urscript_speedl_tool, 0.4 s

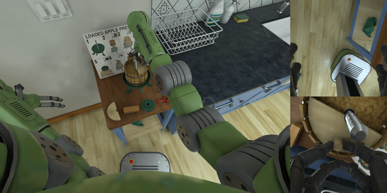R -4 573 563, 10 99 10, -75 1 67, 9, tips 18 -13 146, 18 12 146, -18 5 145, -18 -4 145. L -482 583 245, 3 99 15, 87 -10 48, 126, tips 18 74 147, 18 -74 147, -18 -74 147, -18 74 147. Base. Head 0 61. Camera 1569, 0 88 48, 100 0 0

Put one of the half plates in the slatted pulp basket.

speedl(in_tool([-0.004, -0.001, 0.012, 0.00, 0.14, 0.00]), a=5) # right
rq_move(255) # right
set_thumb([0.000, 0.000, 0.000]) # right
set_index([0.000, 0.000, 0.000]) # right
set_middle([0.000, 0.000, 0.000]) # right
set_ring([0.000, 0.000, 0.000]) # right
speedl(in_tool([0.000, 0.000, 0.000, 0.00, 0.00, 0.00]), a=5) # left
rq_move(0) # left
set_thumb([0.000, 0.000, 0.000]) # left
set_index([0.000, 0.000, 0.000]) # left
set_middle([0.000, 0.000, 0.000]) # left
set_ring([0.000, 0.000, 0.000]) # left
set_base([0.000, 0.000, 0.000])
set_head([0.00, 0.00])
